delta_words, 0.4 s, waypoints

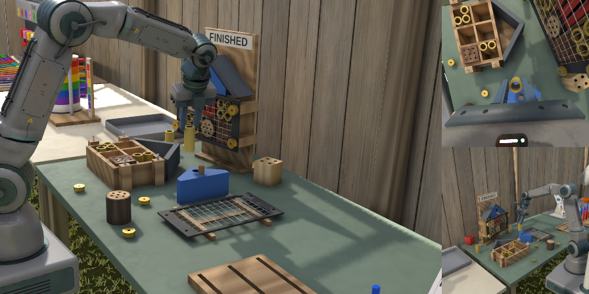R -74 406 1486, -13 94 31, 91 -1 41, 28. Base. Camera 597, 1 30 95, 100 -3 0

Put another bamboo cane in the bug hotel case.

R left 98 down 11 away 51 ccw 6 tipleft 1 close 6
